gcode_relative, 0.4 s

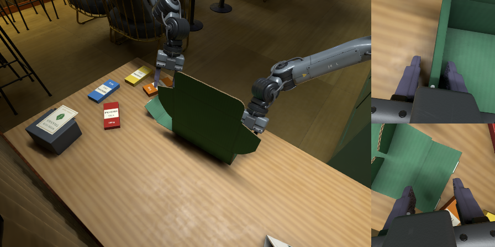R 259 -221 108, 36 1 -93, 58 -79 22, 58. L 276 133 28, 57 7 -82, 0 -100 -8, 38. Base. Camera 775 205 678, -55 -34 -77, -57 82 5

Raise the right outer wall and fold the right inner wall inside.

T1 G91 G1 X7.4 Y-58.6 Z-11.2 A12.6 B-8.9 C-27.4 S58.4
